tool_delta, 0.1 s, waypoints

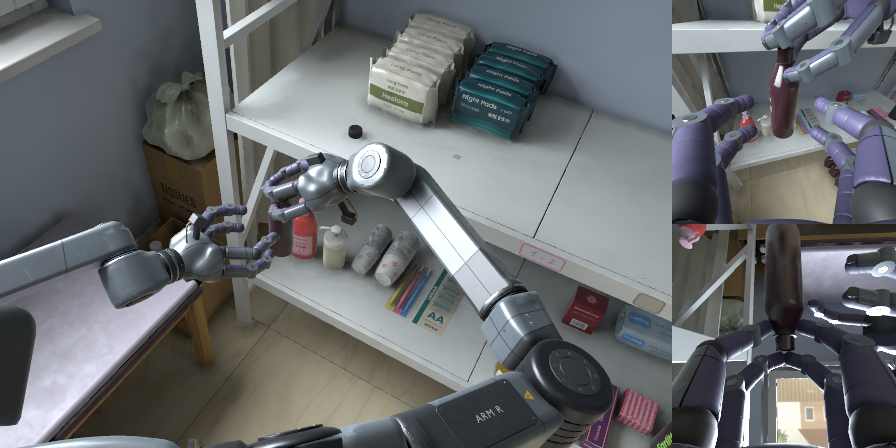R -73 774 811, -69 60 40, -51 0 -86, 28, tips 22 -22 176, 22 25 175, -22 7 170, -22 -7 170. L -119 836 755, 69 26 68, 70 0 -71, 76, tips 22 48 176, 22 -47 176, -22 -47 176, -22 47 176. Camera 1299, 4 73 69, 100 -5 0

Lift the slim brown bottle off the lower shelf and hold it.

R468500476500500500485t500524490i500466485m500486492r500515493 L539500489500500500501t500500500i500500501m500500500r500500500
